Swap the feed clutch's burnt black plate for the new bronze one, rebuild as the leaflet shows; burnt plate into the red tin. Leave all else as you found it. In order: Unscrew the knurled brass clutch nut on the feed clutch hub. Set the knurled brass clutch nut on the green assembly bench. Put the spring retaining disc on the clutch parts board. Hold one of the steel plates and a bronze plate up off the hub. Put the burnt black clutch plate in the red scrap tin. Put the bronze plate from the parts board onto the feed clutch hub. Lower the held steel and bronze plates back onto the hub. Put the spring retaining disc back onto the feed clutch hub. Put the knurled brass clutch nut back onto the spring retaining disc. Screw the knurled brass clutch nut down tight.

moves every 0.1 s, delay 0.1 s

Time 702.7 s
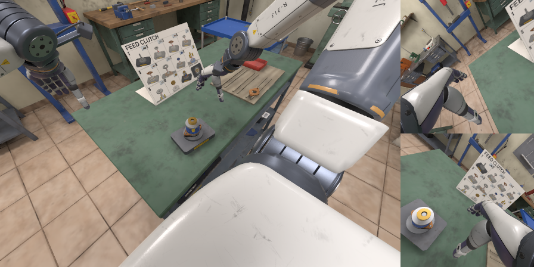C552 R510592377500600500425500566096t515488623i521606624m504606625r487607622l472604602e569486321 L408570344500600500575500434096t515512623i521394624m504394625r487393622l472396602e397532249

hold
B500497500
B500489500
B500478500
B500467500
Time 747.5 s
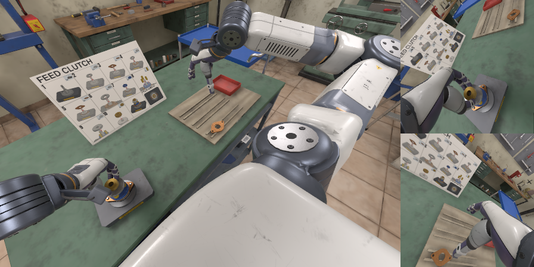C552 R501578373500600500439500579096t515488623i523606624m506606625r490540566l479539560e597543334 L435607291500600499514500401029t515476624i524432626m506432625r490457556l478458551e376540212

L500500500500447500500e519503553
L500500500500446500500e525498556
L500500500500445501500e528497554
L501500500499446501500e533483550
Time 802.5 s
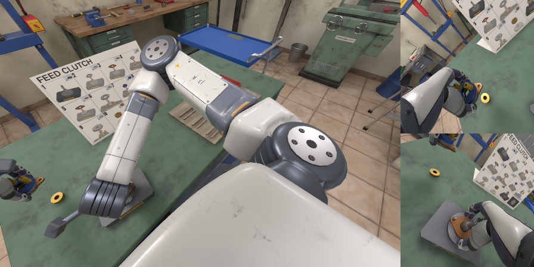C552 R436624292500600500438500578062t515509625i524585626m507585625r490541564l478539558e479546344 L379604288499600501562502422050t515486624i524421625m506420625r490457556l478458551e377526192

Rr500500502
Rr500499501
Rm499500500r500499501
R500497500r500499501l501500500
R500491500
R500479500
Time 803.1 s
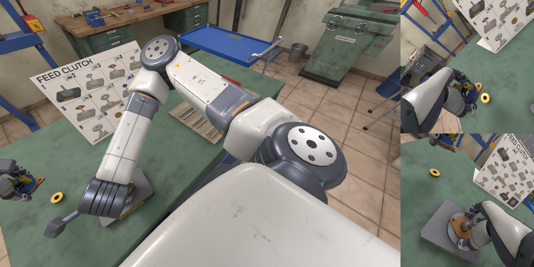C552 R436623292500600500438500578062t515509625i523585626m506585625r490540566l479539560e480546344 L379604288499600501562502422050t515486624i524421625m506420625r490457556l478458551e377526192

R501466500m501500500e505477500
R501458500e508471502
R501456501e510470501
R502464507500499500500t500496500i500503500m500503500e516477506
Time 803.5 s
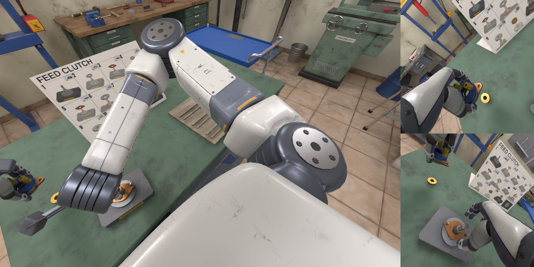C552 R436610292500600500438500578062t515509625i523585626m507585625r490540566l479539560e482538345 L379604288499600501562502422050t515486624i524421625m506420625r490457556l478458551e377526192

R504477519
R508490533500499500500t500497500
R512499545500499500500
R516505551500498500500e556503527 L504498501
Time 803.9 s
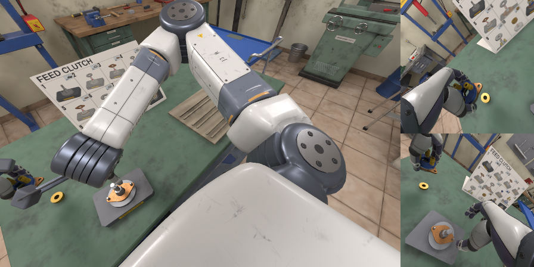C552 R438601301499600500437499577068t515505625i523588626m506588625r490540566l479539560e492531350 L379604288499600501562502422050t515486624i524421625m506420625r490457556l478458551e377526192

R519507554500498500500e562505524 L509499500
R522506554500498500500e567507520 L519499501t503471494i498516497m501514497
R524506552500498500500e567508514 L531499501
R526506552 L542499503
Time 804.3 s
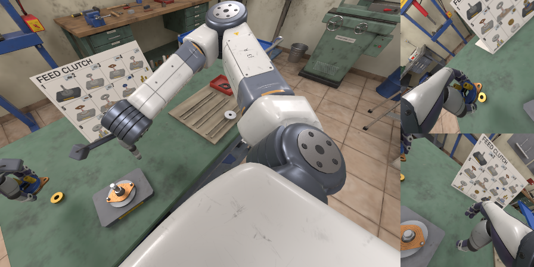C552 R446604323500600500434500575068t515505625i523588626m506588625r490540566l479539560e517533360 L384604288499600501562502422050t515486624i524421625m506420626r490457556l478458551e377526193

R529507551501498500500 L550499503
R532508549501498500500 L555500504
R534508546500498501500e567513492 L556500504
R537507545500498501500 L557500503
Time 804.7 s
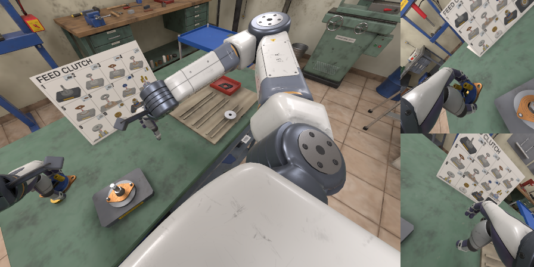C552 R458607343500600500432500574068t515505625i523588626m506588625r490540566l479539560e544539362 L404605289499600501562502422051t515486624i524421625m507420626r490457556l478458551e378525202

R540506543500498500500 L556500503e512495545
R543507540500498500500 L553500504e515494546
R544507537500498500500 L547500503
R546507534500498500500 L537499502
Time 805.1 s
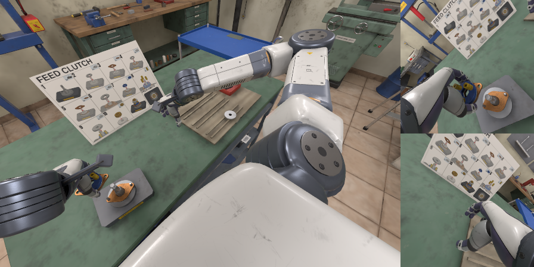C552 R474610360500600500430500571068t515505625i523588626m506588625r490540566l479539560e570545354 L426605291498600502562502422051t515486624i524421625m507420626r490457556l478458551e382524220

R548507532501498500500 L525499501
R550507528501498500500 L513499500
R552507525500498500500 L505499500
R553507523500498500500e536518460 L501499500500501500500
